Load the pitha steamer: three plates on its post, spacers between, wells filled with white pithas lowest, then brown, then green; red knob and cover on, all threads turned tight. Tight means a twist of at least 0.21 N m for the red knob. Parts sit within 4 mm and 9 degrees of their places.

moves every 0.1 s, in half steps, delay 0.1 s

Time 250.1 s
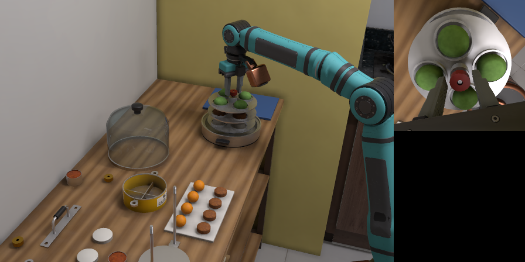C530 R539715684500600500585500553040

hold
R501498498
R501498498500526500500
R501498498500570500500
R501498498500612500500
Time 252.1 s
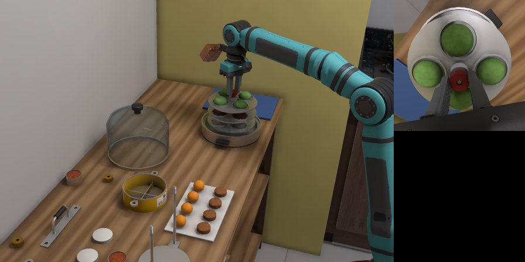C530 R539715684500600499411499454027

R501498498502644500500
R501498498500644500500
R501498498500644500500
R501498498500644500500
R501498498500644500500
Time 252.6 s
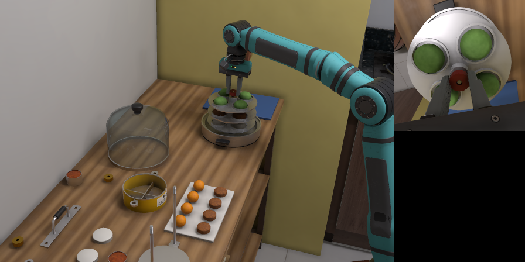C530 R539715684500600500410500544027

R501498498500644500500
R501498498500644500500
R501498498500644500500
R501498498500644500500
R501498498498644500500
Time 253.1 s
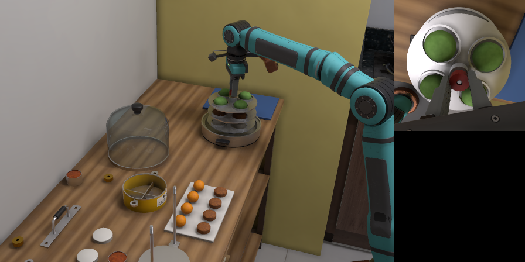C530 R539716684500600500492500600027

R501498498498618500500
R501498498500574500500
hold
hold
hold
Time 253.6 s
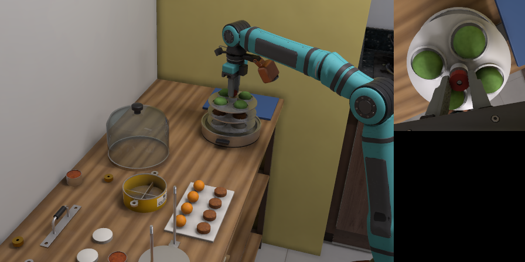C530 R539716684501600500553500585027

hold
R501498498500496502513
R501498498500486500500
R501496498500448500500
R501496498500406500500
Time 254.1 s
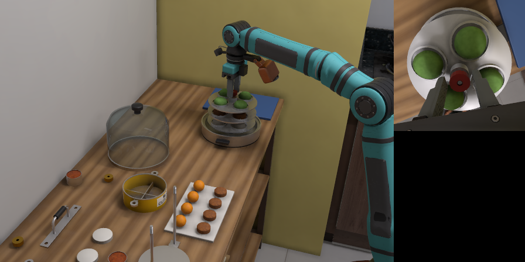C530 R539716684500600500549500587040

R502496500500374500500
R502496500500360500500
R501496498500358500500
R501498498500356500500
R503498497502358500500
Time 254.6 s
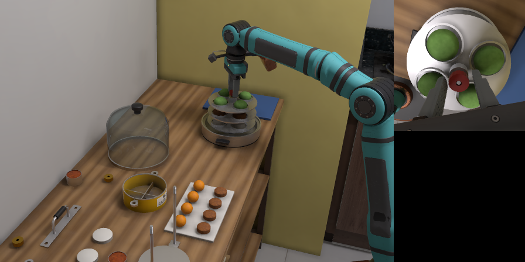C530 R539716684500600499462501593040

R503498497502356500500
R503496497502358500500
R501496498500358500500
R501496498500358500500
R501496498500356500500
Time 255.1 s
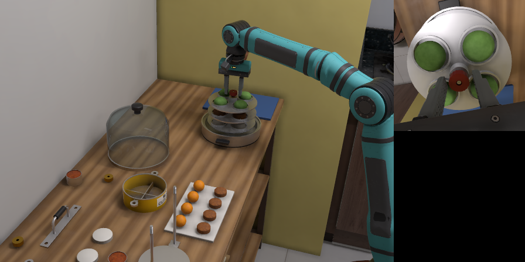C530 R539716684501600500401501515040

R501496498500356502500
R501496498500358502500
R502498500500358500500
R504498499500358500500
R501498498500356500500
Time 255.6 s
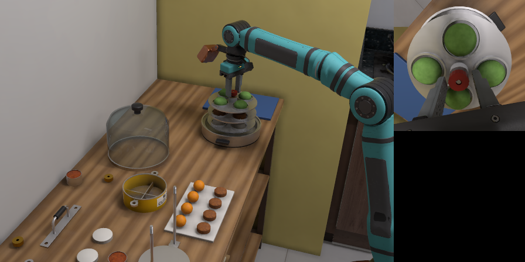C530 R539716684500600500437501423040

R503496497498358500500
R501496498500358500500
R501496498500358500500
R501498498500356500500
R501496498500356498500
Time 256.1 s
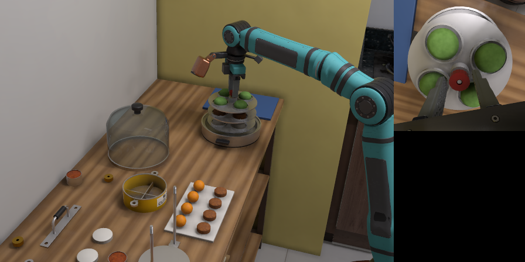C530 R539716684500600501534501406040

R502498500500358498500
R502498500500358498500
R501498498500358498500
R503496497500356498500
R501496498500356498500
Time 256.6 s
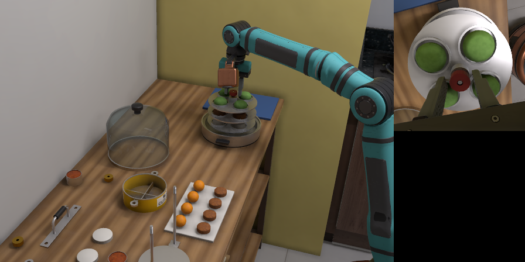C530 R539716684500600501598500481040

R501496498500364498500
R501498498500404500500
R501498498500448500500
hold
hold
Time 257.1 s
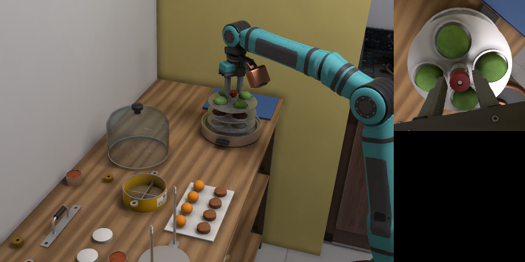C530 R539716684500600500585500552040

hold
hold
R503496497500502500482
hold
R501496498500500500500
R501496498
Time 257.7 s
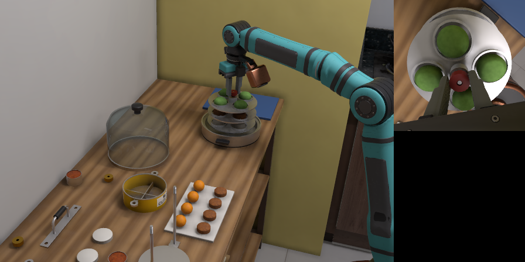C530 R539716684500600500585500552029

R501496498500524500500
R501496498500570500500
R501496498500612500500
R501496498500634500500
R501496498500642502500
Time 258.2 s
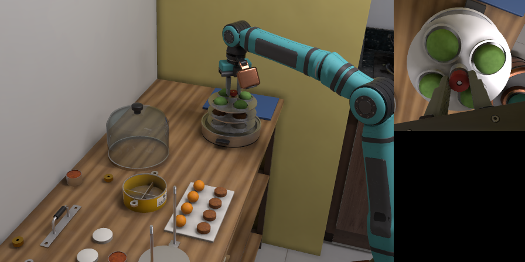C530 R539716684500600500599500515029

R501496498500644502500
R501496498500644502500
R501496498500644502500
R501496498500644502500
R500496498500644502500
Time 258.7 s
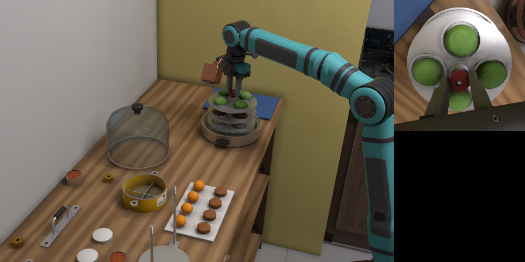C530 R539716684500600500563500422029

R500496498500644502500
R500496498502642501500
R500496498502644501500
R500496498502644501500
R500496498502644501500
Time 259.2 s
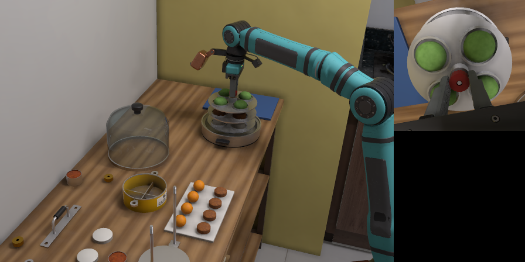C530 R539716684500600500465500406029

R500496498502644501500
R500496498502644500500
R500496498502644500500
R500496500502644500500
R500496500502644500500
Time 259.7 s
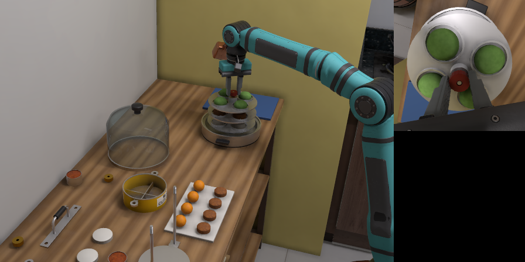C530 R539716684500600499400500494029

R502496500502644500500
R502496500502642500500
R501496498500642500500
R501496498500644500500
R501496498500644500500
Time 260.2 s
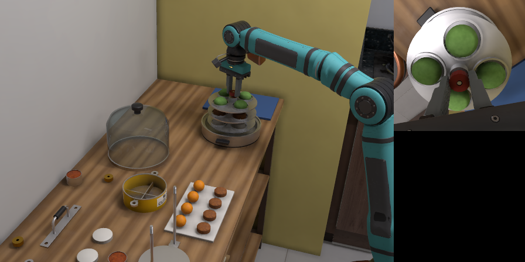C530 R539716684500600500435500576029

R501496498500644500500
R501496498500644500500
R501496498500644500500
R501496498500618500500
R501496498500574500500
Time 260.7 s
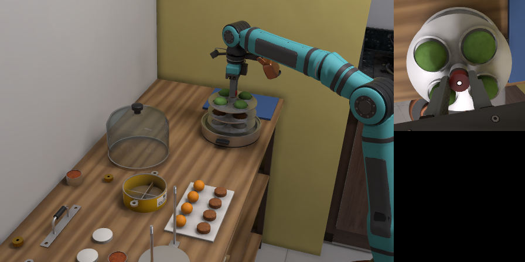C530 R539716684500600500533500594029

hold
hold
hold
hold
R501496498502498500511
R501496498502486500500
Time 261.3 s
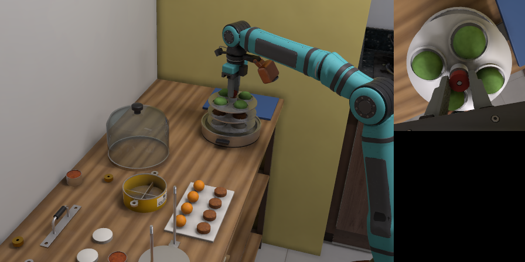C530 R539716684500600500553500585029

R501496498500448500500
R501496498500404500500
R501496498500372500500
R502498500502360500500
R502498500502358500500
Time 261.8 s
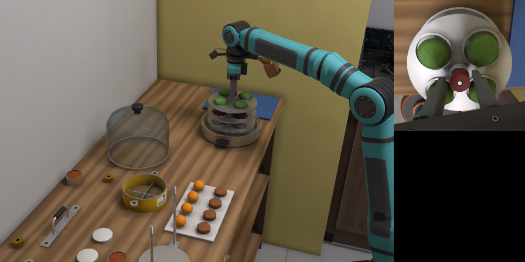C530 R539716684500600499503501600040

R501498498502358500500
R503496497500358500500
R503496497500358500500
R503496497500356500500
R501498498500356502500
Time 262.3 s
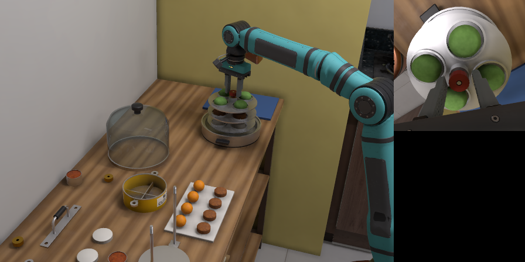C530 R539716684501600500416501554040

R501498498500356502500
R501496498500358502500
R501496498500358500500
R501496498500358500500
R501498498500358500500
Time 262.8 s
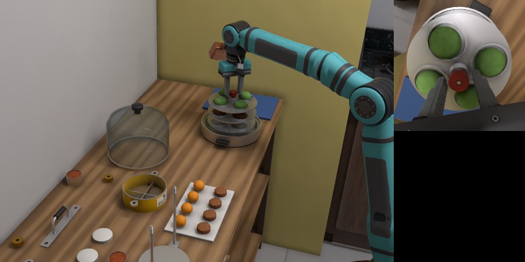C530 R539716684500600500411500455040

R504496499500358502500
R504496499500358502500
R504496499500356500500
R501498498500356500500
R501498498500356500500
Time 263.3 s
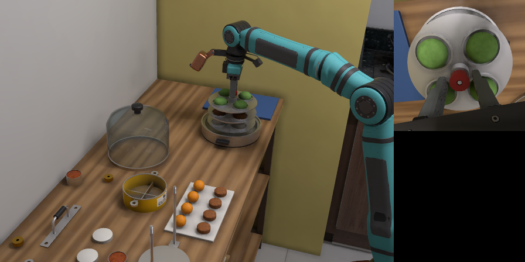C530 R539716684500600500493500400040

R501498498500358500500
R501496498500358500500
R501498498500358498500
R501498498500358498500
R501498498500358498500
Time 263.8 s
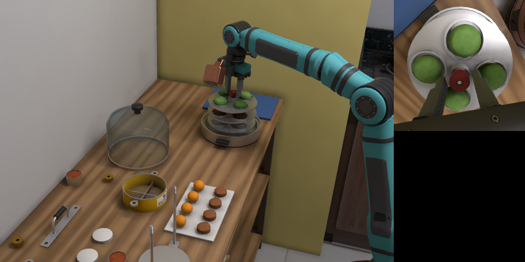C530 R539716684500600500588500452040

R501496498500358498500
R501496498500356498500
R501496498500364498500
R501496498500402500500
R502496500500448500500
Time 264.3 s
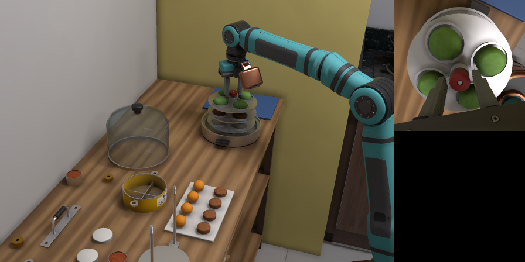C530 R539716684500600500592500540040

hold
hold
R501498498
hold
R503496497500500500482
R503496497
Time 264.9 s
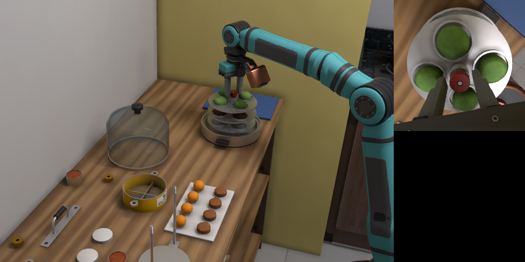C530 R539716684500600500585500552040

hold
hold
R501496498500526500500
R501496498500570500500
R501496498500612500500
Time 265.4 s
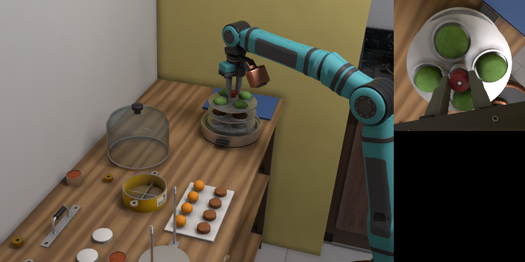C530 R539716684500600500588500547029

R501496498500634502500
R501496498500640502500
R501496498500642502500
R501496498500644502500
R501498498500644502500
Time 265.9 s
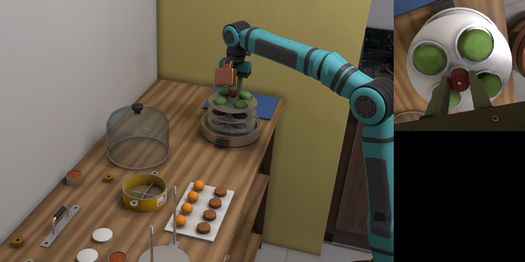C530 R539716684500600500589500455029

R500498498500644502500
R500498498500644502500
R500498498502644501500
R500498498502644501500
R500498498502644500500
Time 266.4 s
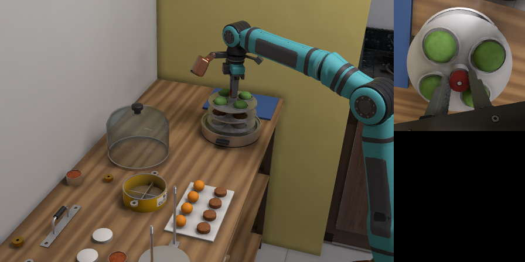C530 R539716684500600500506500400029

R500498498502644500500
R500498498502644500500
R500498498502644501500
R500498500502644501500
R500498500502644501500
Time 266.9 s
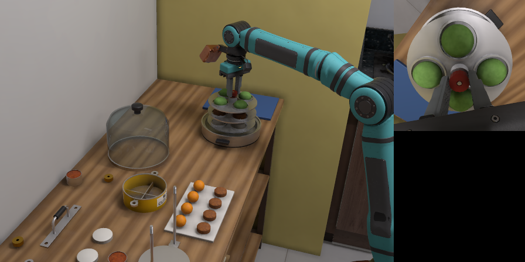C530 R539716684500600499417500445029

R500498500502644500500
R500498500502644500500
R500498500502644500500
R502498500502644500500
R502498500500644500500
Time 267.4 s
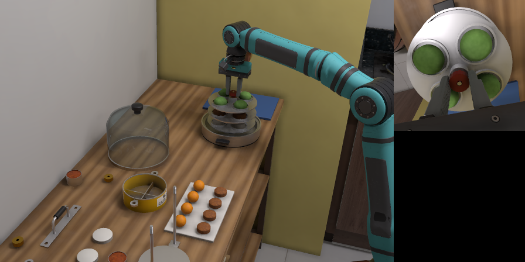C530 R539716684500600500410500544029

R502498500500644500500
R502498500500644500500
R501498498500644500500
R501498498500642500500
R501498498500642500500
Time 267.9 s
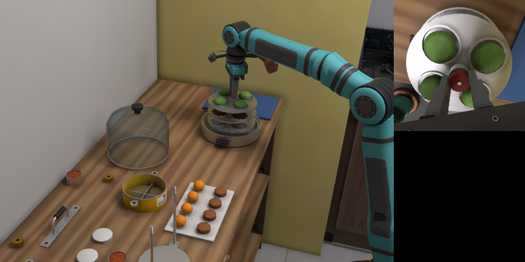C530 R539716684500600500493500600029

R501498498500618500500
R501498498500576500500
hold
hold
hold
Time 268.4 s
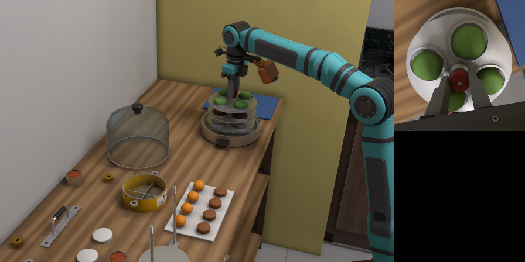C530 R539716684500600500554500584029

hold
R501498498500496500512
R501498498500486500500
R501498498500446500500
R503496497500404500500
R504496499500372500500
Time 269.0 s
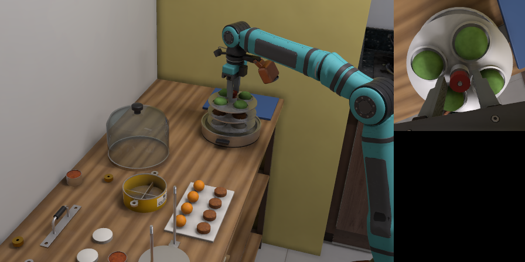C530 R539717684500600500546500589041

R501496498502362500500
R501496498502358500500
R501496498502358500500
R503496497500356500500
R502496500500358500500
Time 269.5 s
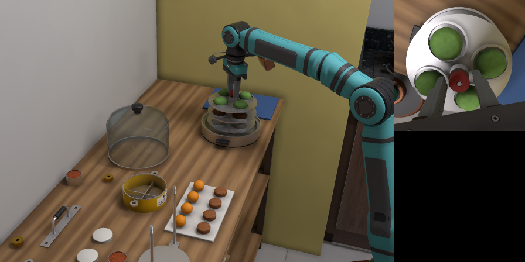C530 R539716684500600500453500588041

R501498498500358500500
R501496498500358502500
R503496497500356502500
R503496497500356502500
R501498498500356500500
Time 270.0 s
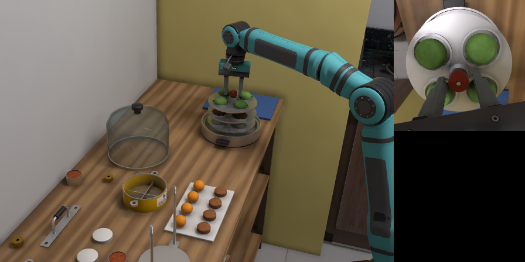C530 R539716684500600500400500505041

R501498498500358500500
R501498498500358500500
R502496500500358502500
R502496500500358502500
R502496500500358500500
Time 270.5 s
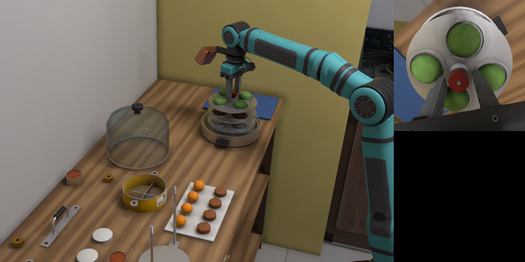C530 R539716684500600500454500411041

R503498497500358500500
R503498497500356500500
R503496497500356500500
R501496498500356498500
R501496498500358498500
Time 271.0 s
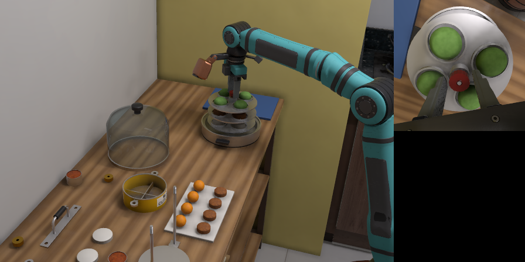C530 R539716684500600501553501415041

R501498498500358498500
R501498498500358500500
R501498498500358500500
R501496498500358498500
R502496500500364498500
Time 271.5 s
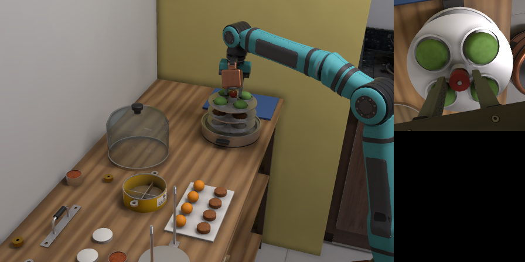C530 R539716684499600500600501491041

R501496498500402498500
R501498498
hold
hold
hold
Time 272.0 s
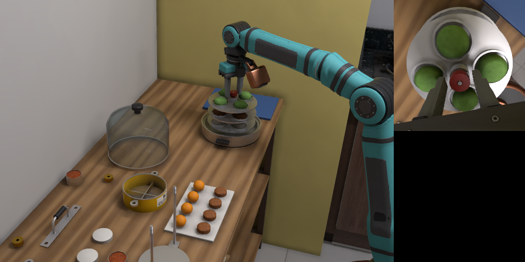C530 R539716684500600500585500552041

R502496500500500500482
hold
hold
hold
R501496498500508500500
R501496498500546500494
